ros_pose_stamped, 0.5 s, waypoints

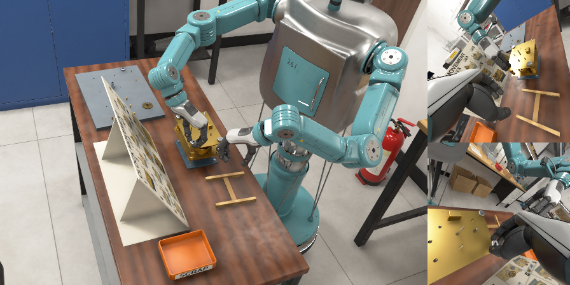R 565 -43 978, 1 5 -100, -28 96 5, 10, tips 15 33 125, 24 57 126, 6 59 125. L 559 123 1031, -1 0 -100, -42 91 0, 33, tips 16 -23 124, 21 -71 126, 4 -71 126. Base. Camera 1267 646 1892, -55 -48 -68, -73 67 12
right_pose: {position: {x: 0.5652, y: -0.0430, z: 0.9784}, orientation: {x: -0.140, y: 0.990, z: 0.026, w: 0.006}}
right_gripper: {position: 0.0098}
right_thumb: {thumb_x: 0.0151, thumb_y: 0.0332, thumb_z: 0.1247}
right_index: {index_x: 0.0244, index_y: 0.0568, index_z: 0.1255}
right_middle: {middle_x: 0.0065, middle_y: 0.0592, middle_z: 0.1253}
left_pose: {position: {x: 0.5586, y: 0.1233, z: 1.0308}, orientation: {x: 0.214, y: -0.977, z: 0.000, w: 0.003}}
left_gripper: {position: 0.0333}
left_thumb: {thumb_x: 0.0156, thumb_y: -0.0227, thumb_z: 0.1244}
left_index: {index_x: 0.0209, index_y: -0.0710, index_z: 0.1257}
left_middle: {middle_x: 0.0042, middle_y: -0.0711, middle_z: 0.1255}
base: {forward: 0.0000, left: 0.0000, turn_left: 0.000}

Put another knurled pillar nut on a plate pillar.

right_pose: {position: {x: 0.5663, y: -0.0435, z: 0.9729}, orientation: {x: -0.131, y: 0.991, z: 0.024, w: -0.002}}
right_gripper: {position: 0.0000}
right_thumb: {thumb_x: 0.0171, thumb_y: 0.0512, thumb_z: 0.1187}
right_index: {index_x: 0.0214, index_y: 0.0468, index_z: 0.1225}
right_middle: {middle_x: 0.0055, middle_y: 0.0512, middle_z: 0.1213}
left_gripper: {position: 0.0339}
left_thumb: {thumb_x: 0.0154, thumb_y: -0.0219, thumb_z: 0.1246}
left_index: {index_x: 0.0209, index_y: -0.0711, index_z: 0.1259}
left_middle: {middle_x: 0.0042, middle_y: -0.0713, middle_z: 0.1256}
